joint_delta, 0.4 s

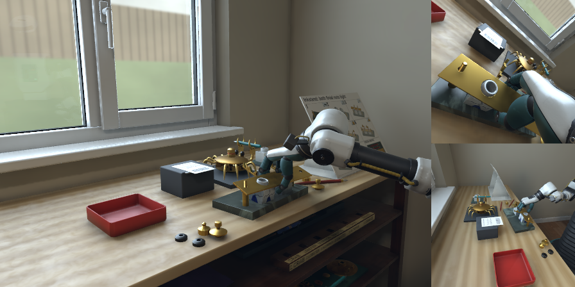R joints 9 10 100 -20 -64 38, 517 -362 48, 21 -13 -97, 81 -54 25, 23, tips 16 28 123, 24 71 125, 6 61 122, -10 42 56, -22 42 51. Torso joints 318. Base. Camera 384 495 317, 32 -93 -18, -95 -32 -2

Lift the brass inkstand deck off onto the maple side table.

R535517504571405470484t501515497i498488498m500499500r500500500l500500500 B500500500
